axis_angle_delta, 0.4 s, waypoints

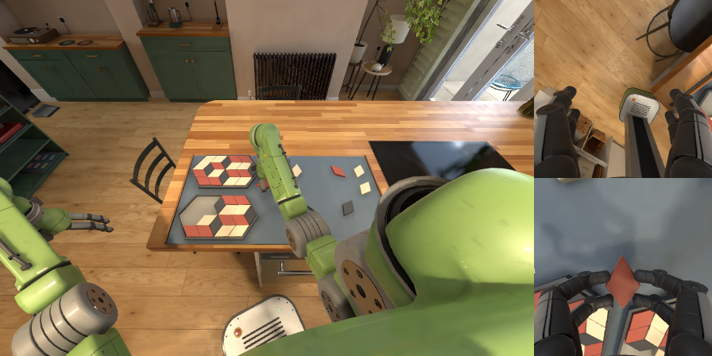R 526 -221 62, 0 -1 -100, -97 22 0, 28, tips 18 -22 130, 18 21 130, -18 20 131, -18 -21 131. L 508 381 153, 0 0 -100, 29 -96 0, 126, tips 18 74 147, 18 -74 147, -18 -74 147, -18 74 147. Base. Head -25 53. Camera 102 -31 714, 55 -25 -80, -42 -91 0

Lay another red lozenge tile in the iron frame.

right position: 0.2 14.6 -0.1; rotation: 0.03 -0.01 -1.00 24.2; gripper: 1.2; thumb: 0.0 0.3 -0.2; index: 0.0 -0.9 -0.4; middle: 0.0 -0.9 -0.5; ring: 0.0 1.0 -0.5
left position: 0.0 0.0 0.0; rotation: -0.92 0.39 0.05 0.1
base: 0.0 0.0 0.0
